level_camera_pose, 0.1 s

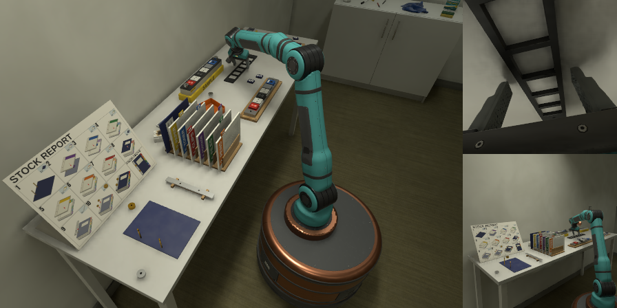R 69 848 1628, 20 90 40, -90 0 44, 76. Camera 873, 1 70 72, 100 -1 0
R517712657520590540410500544076

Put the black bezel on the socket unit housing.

R518715658520590540410500544076
